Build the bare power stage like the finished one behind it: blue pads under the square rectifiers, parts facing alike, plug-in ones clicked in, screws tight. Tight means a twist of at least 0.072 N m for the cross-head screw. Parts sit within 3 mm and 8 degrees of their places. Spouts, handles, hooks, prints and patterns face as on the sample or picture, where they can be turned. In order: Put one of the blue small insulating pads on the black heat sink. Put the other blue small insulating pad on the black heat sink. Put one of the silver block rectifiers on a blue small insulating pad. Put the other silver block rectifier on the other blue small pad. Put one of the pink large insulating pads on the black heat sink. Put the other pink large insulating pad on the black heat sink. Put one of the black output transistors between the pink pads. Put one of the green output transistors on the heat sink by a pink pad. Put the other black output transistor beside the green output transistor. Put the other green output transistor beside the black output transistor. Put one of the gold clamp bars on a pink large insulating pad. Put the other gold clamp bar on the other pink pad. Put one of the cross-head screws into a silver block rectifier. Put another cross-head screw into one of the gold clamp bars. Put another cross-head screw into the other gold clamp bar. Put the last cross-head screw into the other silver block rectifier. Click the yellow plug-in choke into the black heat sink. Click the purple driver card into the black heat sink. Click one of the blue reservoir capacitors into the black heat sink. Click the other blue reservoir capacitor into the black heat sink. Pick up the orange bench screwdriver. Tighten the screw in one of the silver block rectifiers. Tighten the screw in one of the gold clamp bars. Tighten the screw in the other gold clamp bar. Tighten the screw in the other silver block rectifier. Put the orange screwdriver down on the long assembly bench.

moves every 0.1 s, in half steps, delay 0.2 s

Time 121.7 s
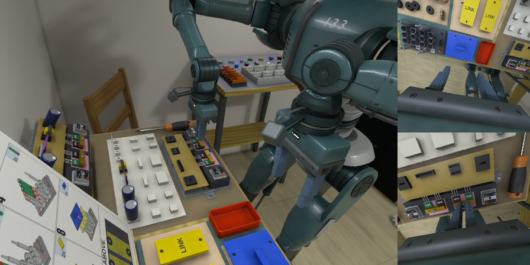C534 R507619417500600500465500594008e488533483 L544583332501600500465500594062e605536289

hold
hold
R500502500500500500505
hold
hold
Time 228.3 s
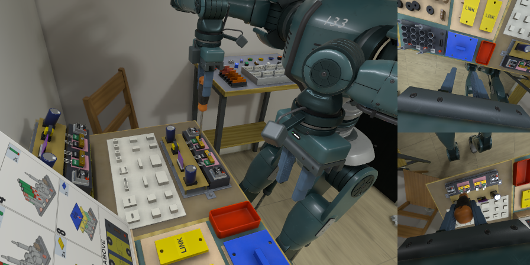C534 R507580417498600500541500409032e490531490 L544582332500600500465500594034e605535289

R500500500498392499500e501504503
R500500500498394499500
R500500500500394500500
R500500500500394500500
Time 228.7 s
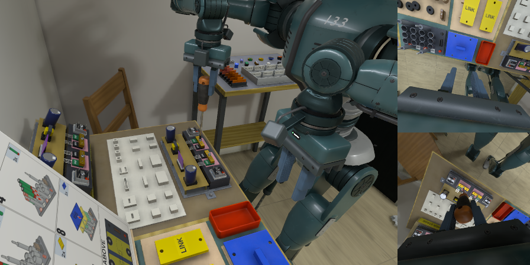C534 R507580417499600498594501467032e490533490 L544582332500600500465500594034e605535289

R500500500500394500500
R502500501500394500500
R502500501500394500500
R500500500500394500500e500500500
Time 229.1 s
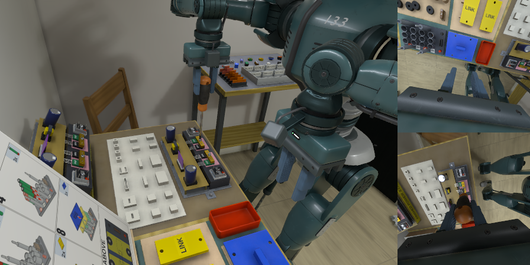C534 R507580417500600498589501545032e489535490 L544583332501600500465500594034e605535289

R500498500500394500500
R500498500500392500500
R502500501500394500500
R500500500500392500500
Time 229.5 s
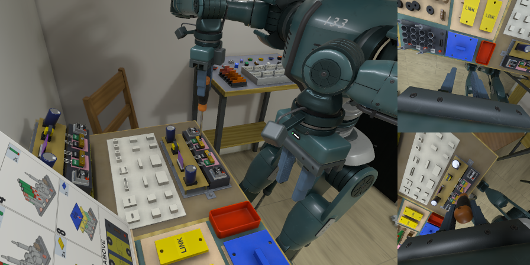C534 R507580417500600499529501596032e489536490 L544582332500600500465500594034e605535289

R500500500500392500500
R499500502502394501500e499498496
R499500502502394501500
R500500500500394500500
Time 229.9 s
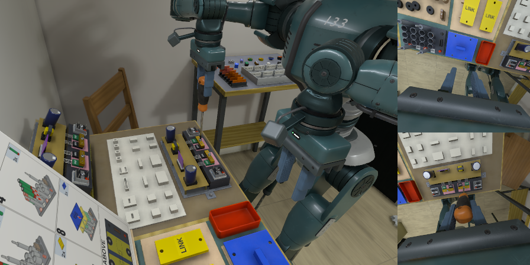C534 R507580418500600500450500587032e489538489 L544582332500600500465500594034e605535289

R500500500501392498500
R500498500501402498500
R500500500500438500500
R500500500500478500500
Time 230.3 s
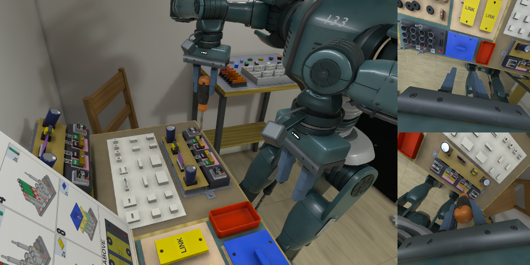C534 R507580418500600501403500525032e489539488 L544583332501600500465500594034e605535289

R500500500
hold
hold
R500504500
R500508500499508502500
